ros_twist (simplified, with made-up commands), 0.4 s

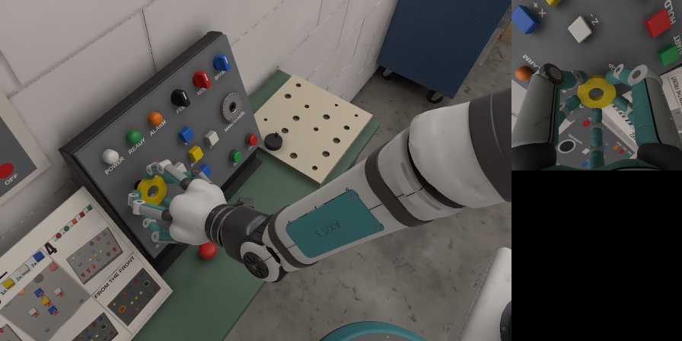R 664 138 229, 93 0 -38, 0 100 1, 51, tips 0 -34 146, 32 -11 146, 20 27 146, -20 27 146, -32 -10 146. Base. Camera 335 341 831, 31 -47 -83, -81 -59 4

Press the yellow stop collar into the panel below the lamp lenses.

twist: {linear: {x: 0.041, y: -0.001, z: -0.018}, angular: {x: -0.02, y: -0.01, z: 0.00}}
gripper: {position: 0.036}
thumb: {thumb_x: 0.000, thumb_y: 0.000, thumb_z: 0.000}
index: {index_x: 0.000, index_y: 0.000, index_z: 0.000}
middle: {middle_x: 0.000, middle_y: 0.000, middle_z: 0.000}
ring: {ring_x: 0.000, ring_y: 0.000, ring_z: 0.000}
little: {little_x: 0.000, little_y: 0.000, little_z: 0.000}
cmd_vel: {linear: {x: 0.000, y: 0.000}, angular: {z: 0.000}}
